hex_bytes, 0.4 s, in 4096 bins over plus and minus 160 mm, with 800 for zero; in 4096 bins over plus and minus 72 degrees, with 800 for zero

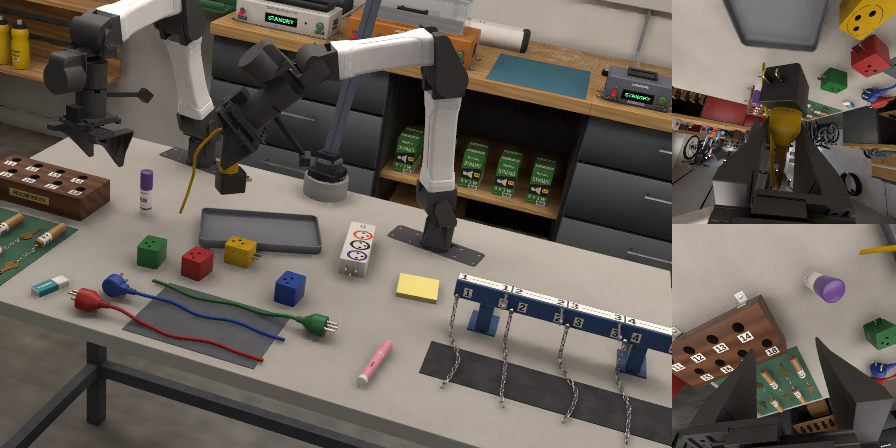R -366 697 1579, 0 100 -10, 86 -5 -50, 75. L -121 648 1512, -71 70 5, -8 -1 -100, 35. Camera 819, 6 45 89, 99 -13 0

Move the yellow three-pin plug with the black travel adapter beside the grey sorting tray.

8008008008008008000008AF27A92D98B81E976AC3
